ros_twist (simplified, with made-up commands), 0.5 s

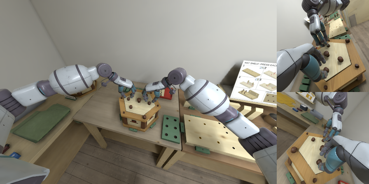R 609 30 202, 1 5 -100, 19 98 6, 29, tips 22 33 153, 34 82 155, 9 83 154. L 619 198 200, 3 -5 -100, -36 93 -6, 30, tips 22 -33 153, 34 -83 154, 9 -83 154. Base. Head 12 41. Camera 141 17 681, 73 15 -66, 21 -98 0

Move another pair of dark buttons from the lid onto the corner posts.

right_twist: {linear: {x: 0.000, y: 0.000, z: -0.041}, angular: {x: 0.00, y: 0.00, z: 0.00}}
right_gripper: {position: 0.011}
right_thumb: {thumb_x: 0.001, thumb_y: 0.016, thumb_z: 0.000}
right_index: {index_x: 0.000, index_y: -0.016, index_z: 0.000}
right_middle: {middle_x: 0.000, middle_y: -0.014, middle_z: 0.000}
left_twist: {linear: {x: 0.000, y: 0.001, z: -0.038}, angular: {x: 0.00, y: 0.00, z: 0.00}}
left_gripper: {position: 0.016}
left_thumb: {thumb_x: -0.001, thumb_y: -0.010, thumb_z: 0.000}
left_index: {index_x: 0.000, index_y: 0.016, index_z: 0.000}
left_middle: {middle_x: 0.000, middle_y: 0.014, middle_z: 0.000}
cmd_vel: {linear: {x: 0.000, y: 0.000}, angular: {z: 0.000}}
head: {pan: 0.00, tilt: 0.00}
